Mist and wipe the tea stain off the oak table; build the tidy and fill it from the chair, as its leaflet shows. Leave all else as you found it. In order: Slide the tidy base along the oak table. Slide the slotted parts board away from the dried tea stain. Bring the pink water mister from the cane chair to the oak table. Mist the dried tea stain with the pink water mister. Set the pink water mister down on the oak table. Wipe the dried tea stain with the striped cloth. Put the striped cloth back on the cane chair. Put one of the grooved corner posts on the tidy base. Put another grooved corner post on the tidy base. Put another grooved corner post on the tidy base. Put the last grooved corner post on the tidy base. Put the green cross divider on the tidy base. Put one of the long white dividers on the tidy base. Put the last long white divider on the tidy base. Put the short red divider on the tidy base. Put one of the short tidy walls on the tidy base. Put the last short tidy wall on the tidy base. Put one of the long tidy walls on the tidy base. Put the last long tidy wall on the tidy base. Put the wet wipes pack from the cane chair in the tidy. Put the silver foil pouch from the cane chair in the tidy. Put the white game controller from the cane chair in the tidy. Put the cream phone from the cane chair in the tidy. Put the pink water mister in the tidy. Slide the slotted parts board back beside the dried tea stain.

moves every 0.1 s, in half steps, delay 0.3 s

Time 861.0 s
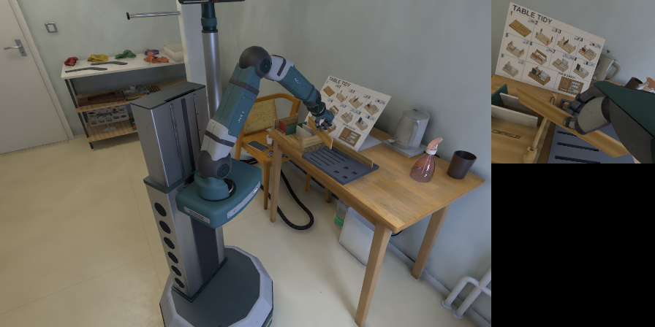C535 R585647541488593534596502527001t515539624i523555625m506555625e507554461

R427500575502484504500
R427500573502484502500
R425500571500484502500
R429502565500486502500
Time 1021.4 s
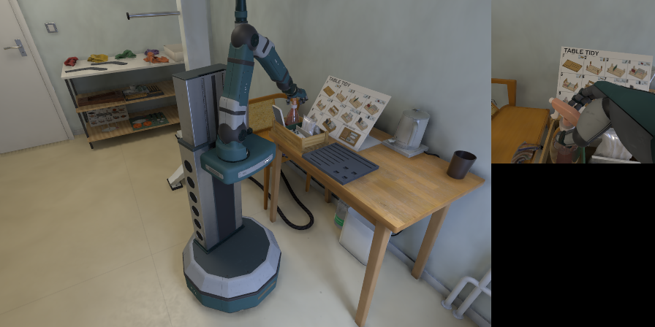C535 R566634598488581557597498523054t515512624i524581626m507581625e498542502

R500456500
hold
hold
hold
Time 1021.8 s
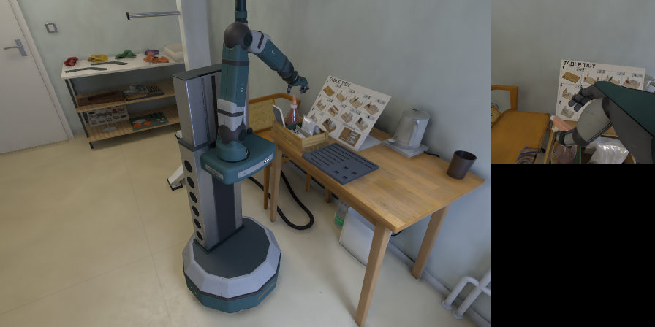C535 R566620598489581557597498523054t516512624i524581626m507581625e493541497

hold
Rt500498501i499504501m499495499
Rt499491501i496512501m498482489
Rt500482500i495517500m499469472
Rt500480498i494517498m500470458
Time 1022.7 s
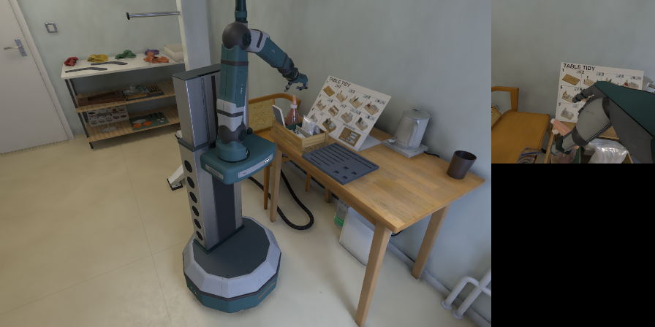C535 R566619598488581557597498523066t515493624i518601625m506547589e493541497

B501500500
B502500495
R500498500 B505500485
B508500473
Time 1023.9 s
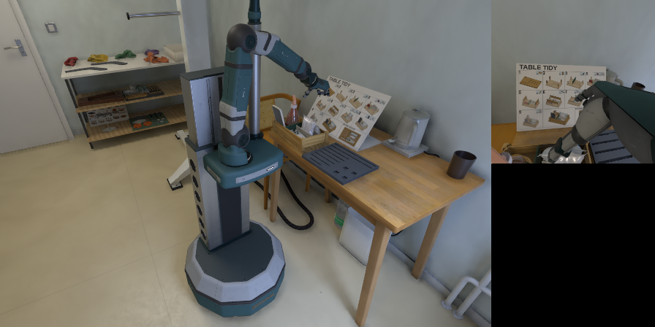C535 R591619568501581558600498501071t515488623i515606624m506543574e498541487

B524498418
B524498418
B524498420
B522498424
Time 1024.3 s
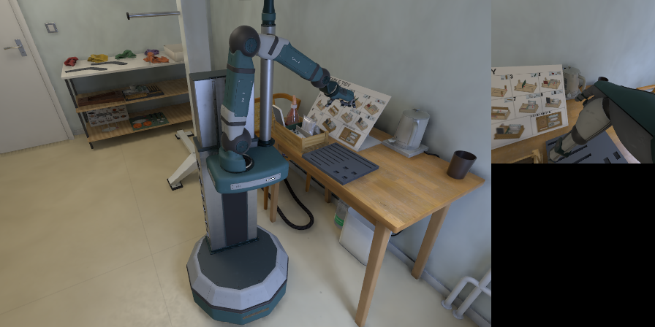C535 R611619527516582556597498475071t515488623i515606624m506543574e500541472

B520498429
B519499436
B517499443
B514499451
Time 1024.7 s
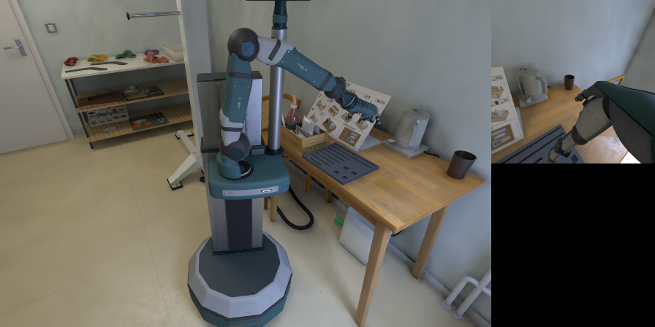C535 R620619489528581551589498454071t515488623i515606624m506543574e499541460

R500500502 B511499460
B508499472
B505499483
R500500502 B503500494
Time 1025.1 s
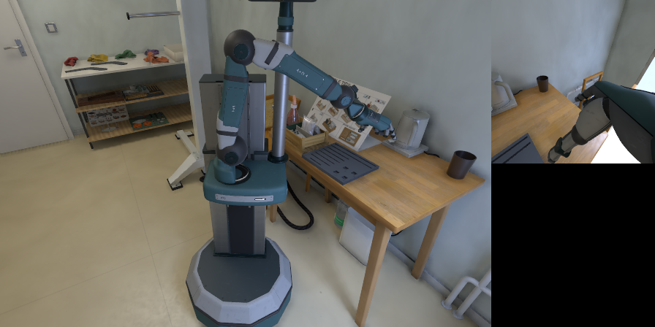C535 R621619463535581546581498441071t515488623i515606624m506543574e497541452

B503500504
B506500514
B511500524
R500498500 B516500535
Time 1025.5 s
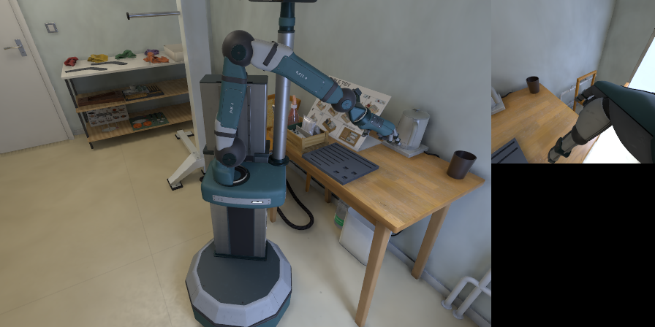C535 R620619458537581545579498439071t515488623i515606624m506543574e497541450

B520500544
R500500502 B524501554
B528501562
B532502568
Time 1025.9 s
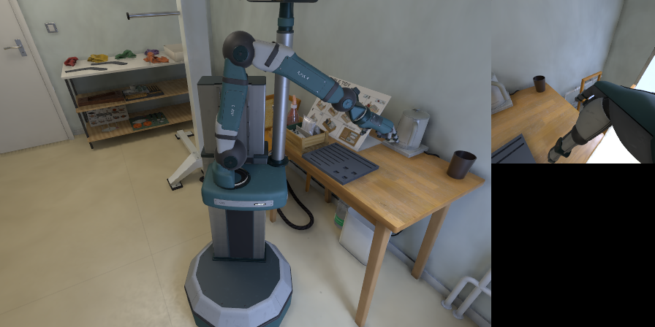C535 R620619464532581548585498447071t515488623i515606624m506543574e498541445

R500500500 B534502574
B536503579
B538503583
R500500502500498500500 B540503586
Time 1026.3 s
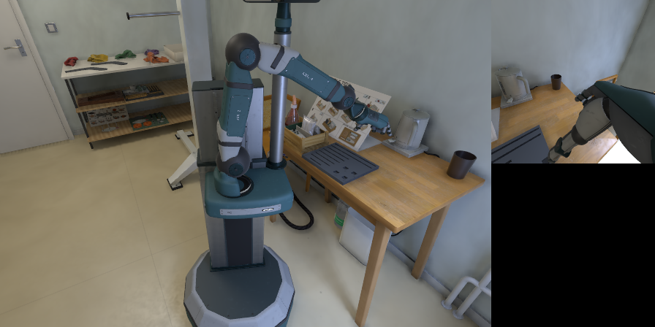C535 R618619476523581553593498463071t515488623i515606624m506543574e501541434

B541503587
B541503587
R500500500500500500500 B540504586
B539504584
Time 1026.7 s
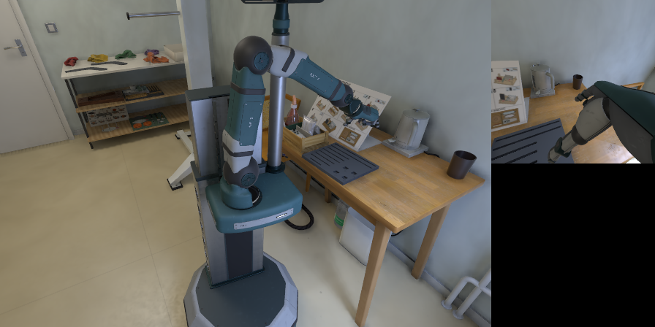C535 R612619489511581557599498484071t515488623i515606624m506543574e506541425

B537503579
B535503573
B533503569
B530502563
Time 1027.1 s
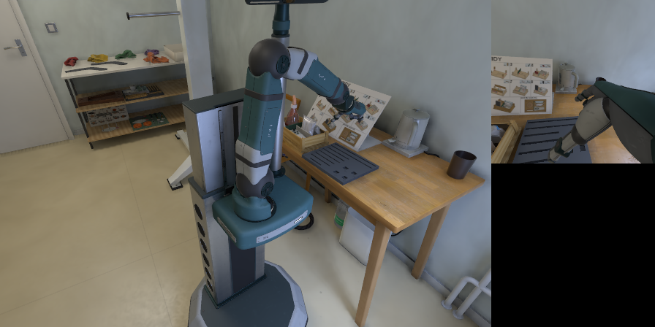C535 R603619502497582558600498509071t515488623i515606624m506543574e515541414

R500500498 B526502553
B523502546
B519501538
B514501528
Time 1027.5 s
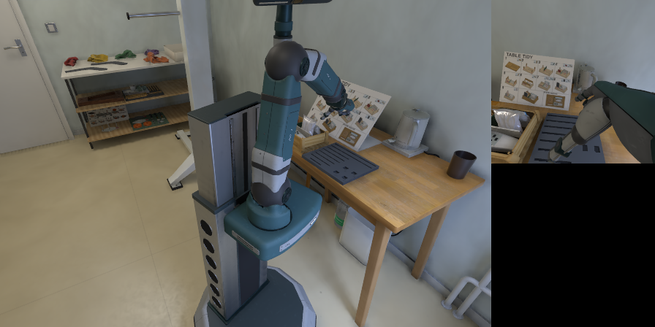C535 R593619511485582556596498529071t515488623i515606624m506543574e527541406

R500498500 B509501519
R500498500 B504501510
hold
hold
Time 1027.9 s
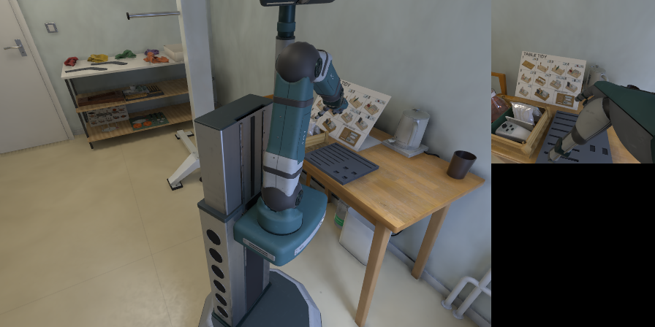C535 R588619513480582554593498537071t515488623i515606624m506543574e531541403

R514532488490494494500t500502501i500498501 B500500500
R530562476480490488500t500511501i500489501
R538578472474486486500t500512501i500489501
R536578470474486486500t500513501i500486501
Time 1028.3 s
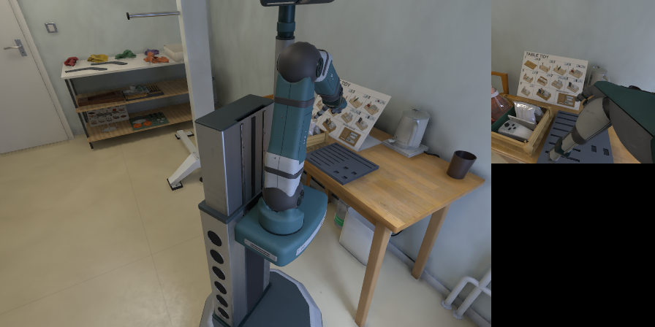C535 R588619514480582554592497539071t515488623i515606624m506543574e532541403

R538578470476484486500i500487500
R538578470476484488500i500487500
R538578470476484490500t500502498i500489500
R538578468476484490500t500507499i500495500
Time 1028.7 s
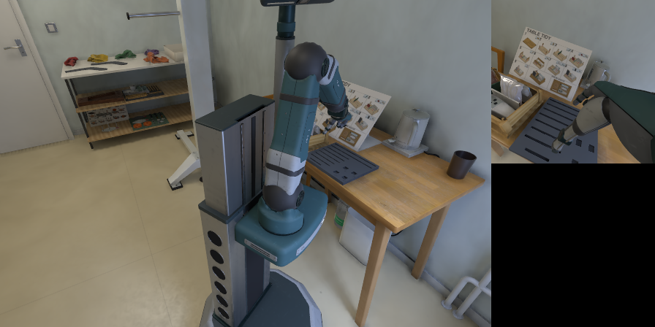C535 R595636507484592536588496548050t515502627i515591625m506543574e537543409

R540578468476482490500t500510500i500497500
R538574472476482492500t500510500
R524548480t500502500i500494500
R510516490496496498500t500502500i500499500
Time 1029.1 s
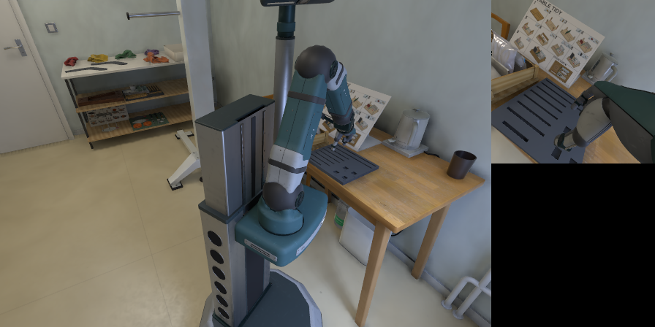C535 R603653500488598518581499559038t515508624i515578625m506543574e544546417

Rt500503500i500496500
Rt500503500i500502500
R502506500502502500500
R502532496510514504500
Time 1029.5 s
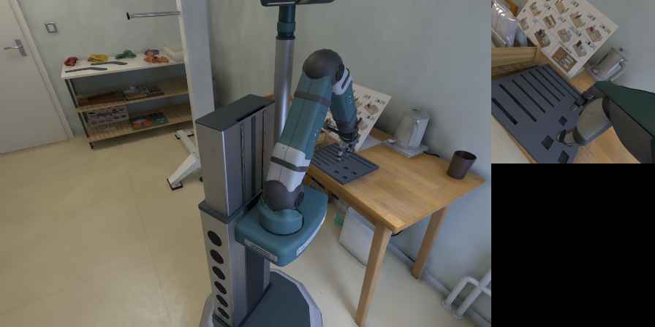C535 R607661497490599508577502564031t515514625i515575625m506543574e550549422

R504558492518524506500
R504566492518522506500
R502556494512514502500
R500540496
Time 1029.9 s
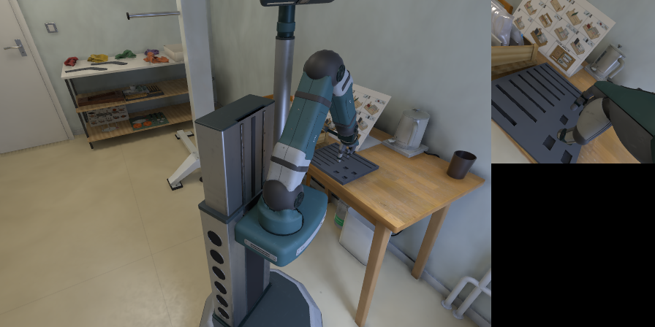C535 R607667496489598516582500557029t515516625i515577625m506543574e553551424

R500528498
R500520498500500500500
R500516498
hold
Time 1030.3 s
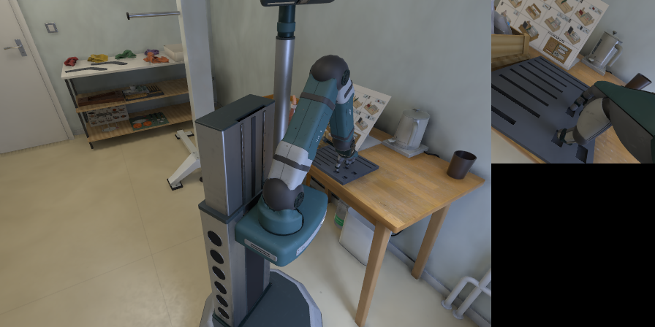C535 R608675496489597522586498552029t515516625i515577625m506543574e557554428

R500502500
hold
hold
R508500494498500498500
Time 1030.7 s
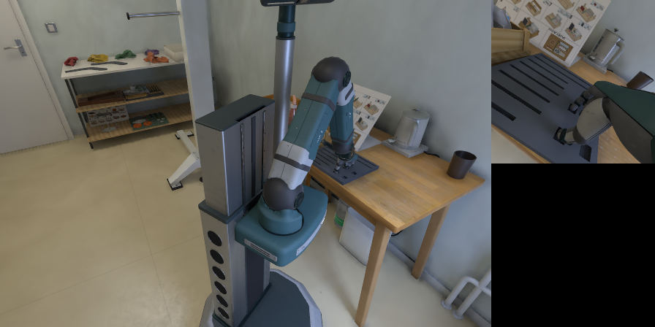C535 R608678496489597522586498552029t515516625i515577625m506543574e558555430

R514500486496498498500
R520500480494496496500
R524500478492496494500
R528500474492496494500t498501499i499502500
R530500470490496494500
R532500468490496494500t497501499
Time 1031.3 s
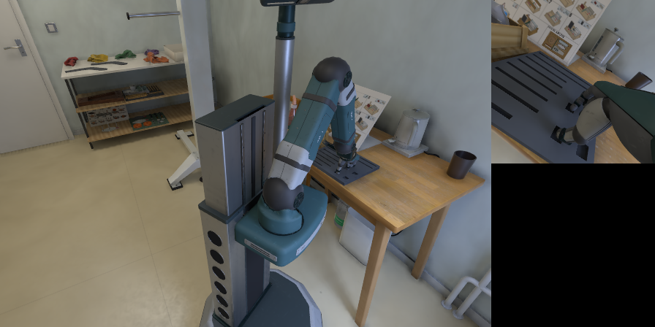C535 R610678493491598518585498553029t517516625i516576625m506543574e559555429

R534500468492496494500i499502500
R534500468492498494500
R534500468494500496500t498500500
R536498468494500496500i498502500
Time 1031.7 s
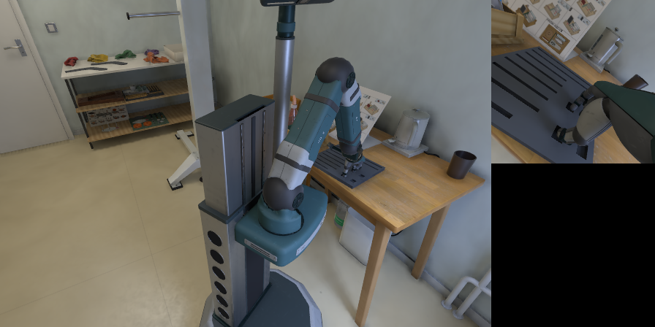C535 R615678488494599512583498556028t516517624i516577625m506543574e561555427

R536500468494500496500t499500501
R536500468494500496500t501500501
R536500466494500496500
R536500466494500496500
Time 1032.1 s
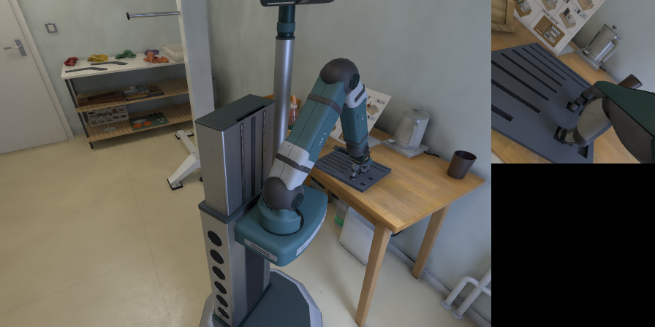C535 R623678481497600507582498557028t514517624i516577625m506543574e563555425

R536500466494500496500t501500500
R536500464496502496500
R536500464496504496500
R534500466498504496500
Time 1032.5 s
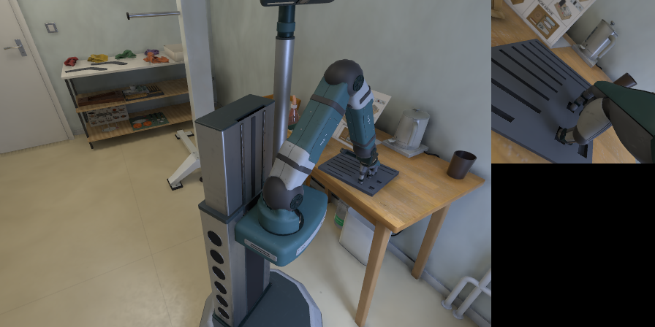C535 R628678476500600503582499558028t515517625i515577625m506543574e565556423

R534500466498506498500i498501500
R534500466498506498500
R534500464498506498500t501499500
R534500464500508498500
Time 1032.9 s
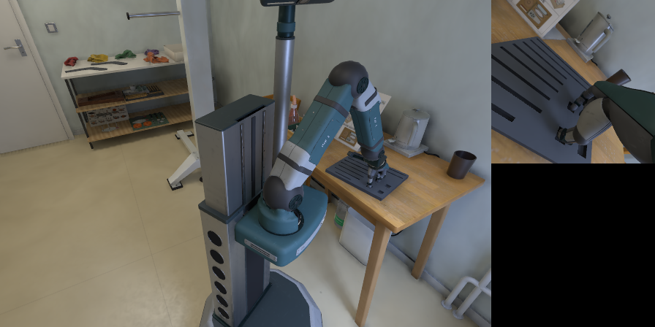C535 R635678469502600500583499556028t515517624i515577626m506543574e568556420

R534500464500508498500
R534500464500508498500t502500500
R532500466500508500500i499502499
R528500468500508500500
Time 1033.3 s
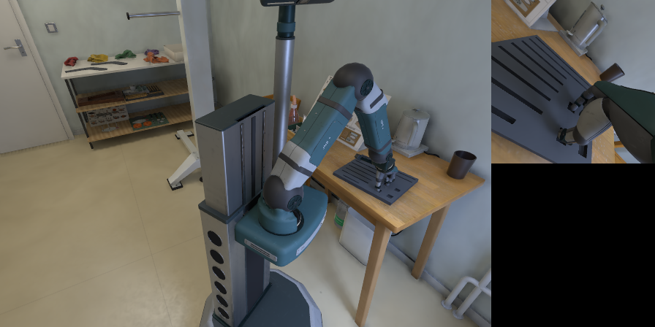C535 R641678464503600498585499553029t515516624i515577626m506543574e570557419

R524500472500506498500
R522500474500506498500
R522500478
R522500478500504498500
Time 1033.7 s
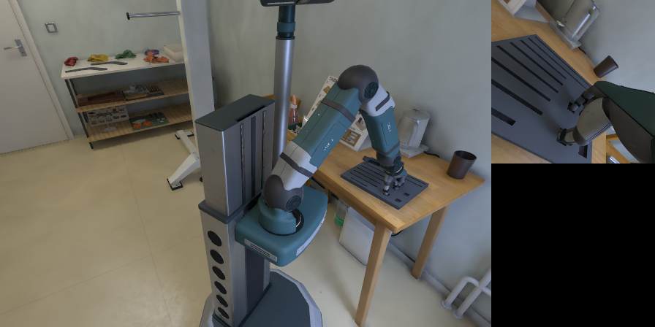C535 R648678457503600498588499548029t515516624i515577625m506543574e573558416

R518500478500504498500i499503501
R512500484500504500500
R506500492t502501500
hold
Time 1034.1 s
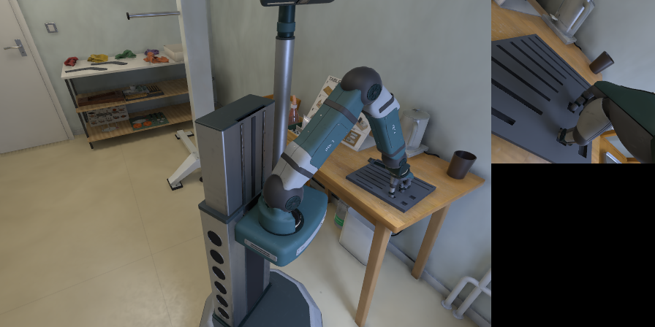C535 R651678454503600497589498546029t515516624i515577625m506543574e574558415

hold
R502492496
R502480496
R502458496
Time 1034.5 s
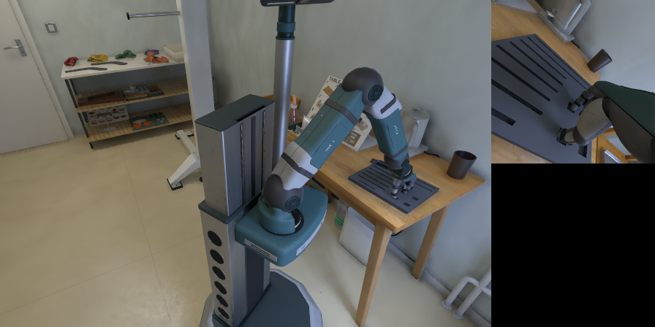C535 R652678452503600497589498545029t515516624i515577626m506543574e575558415

R502438496
R500418498t499500500i501499500
R500412500i501498500
R500440500
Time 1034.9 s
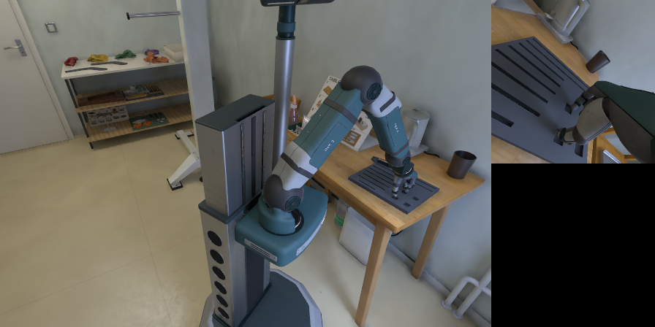C535 R653672452503600497590498544029t517517624i514579626m506543574e570555413

R500478500
hold
hold
hold
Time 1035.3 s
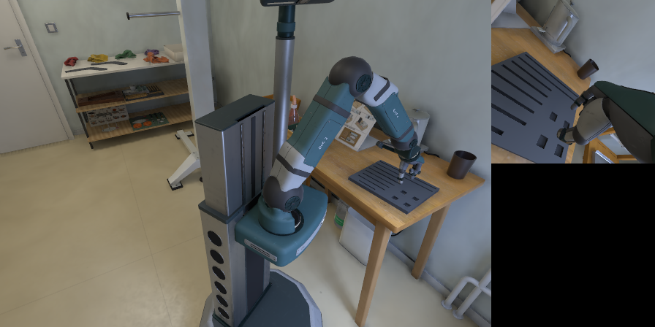C535 R652658452503600497590498544029t516517624i515578626m506543574e564551410

B494500501
B485500502
B474500504
B463500505
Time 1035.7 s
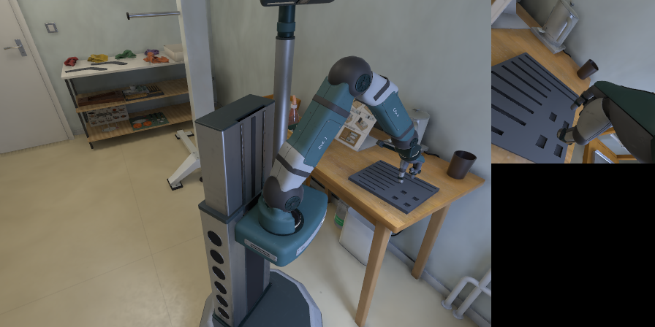C535 R653658452503600497590498544029t516517624i515577626m506543574e563551410

B453500507
B445500508
B439499509
B435499509
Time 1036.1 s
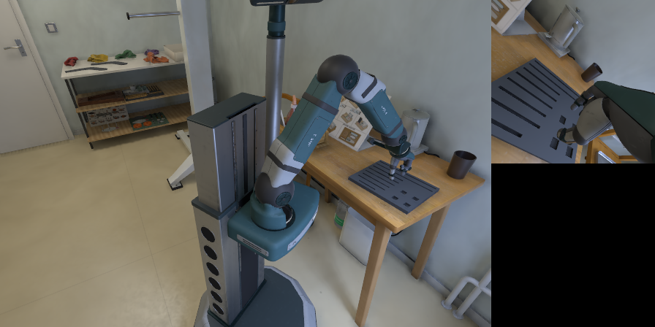C535 R645658458503600497589499545029t516517624i515577626m506543574e556551416

B431499508
B430499508
B431499508
B434500508
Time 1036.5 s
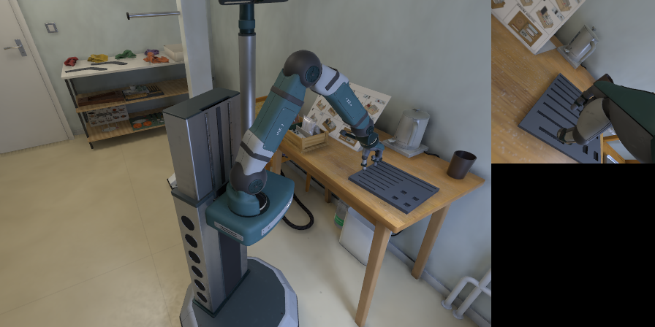C535 R623658477503600497588498547029t516517624i515577626m506543574e536551432

B438500507
B445500508
B453500507
B462500505
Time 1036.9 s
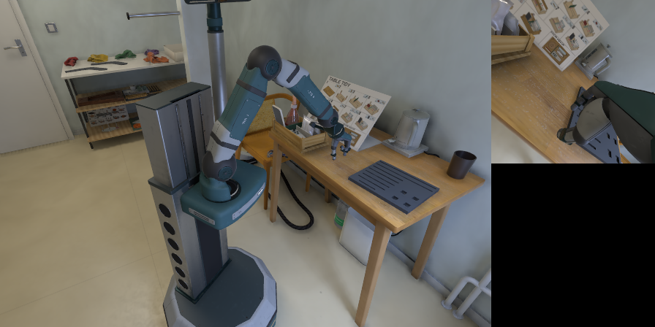C535 R598658496503600497587498549029t516517624i515577626m506543574e512551449

B472500504
B483500502
hold
hold
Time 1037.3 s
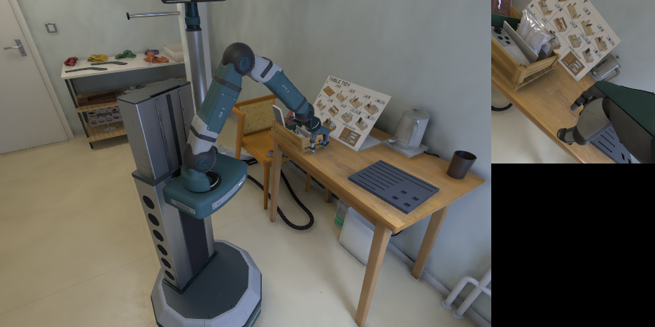C535 R580658509504600497586498551029t516517624i515577626m506543574e494551461

hold
hold
R474486536504492494500
R451472571510484486500
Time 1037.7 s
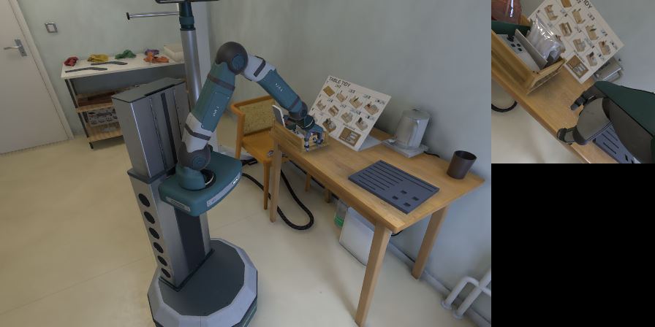C535 R576658512503600497586498551029t516517624i515577626m506543574e491551464

R437464589512480484500
R435466589514480484500
R435468589514480486500
R431466589516480486500
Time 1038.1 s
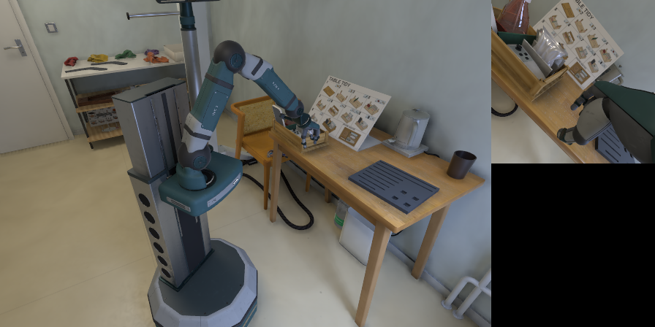C535 R570655521510600502582491557029t516517624i515577626m506543574e485548464

R427468587516480488500
R425466585516480488500
R421468581518480490500
R419468577518480490500
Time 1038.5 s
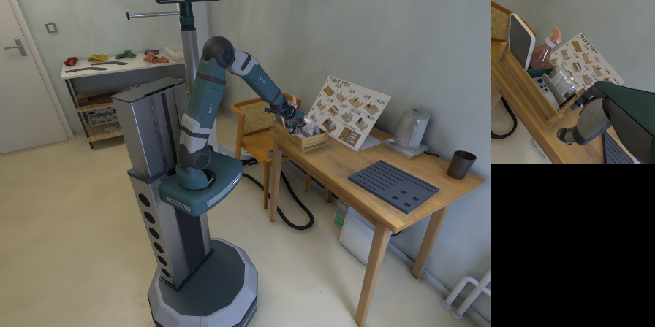C535 R559649537518598512572478565029t516517624i515577626m506543574e480547465

R415468575518480490500
R415468575518478490500
R413468573518480492500
R419472565518482494500
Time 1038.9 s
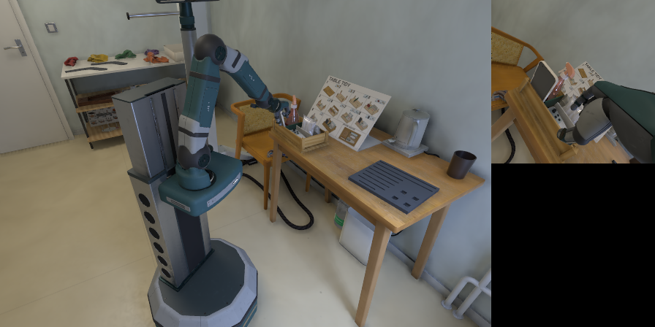C535 R544642554524594526560465572029t516517624i515577626m506543574e473545466

R446482543512488496500
hold
hold
R496500502
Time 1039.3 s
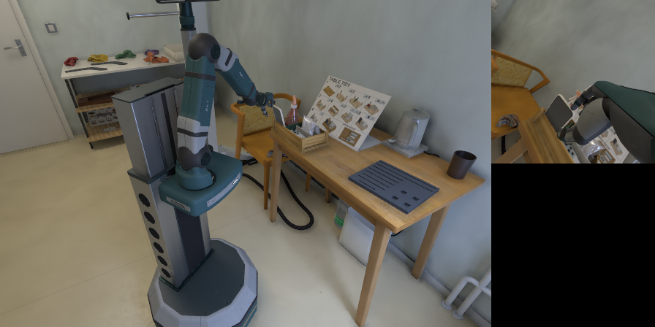C535 R527635568525588541547452574029t516517624i515577626m506543574e469545467

hold
hold
hold
R498500500500500500500
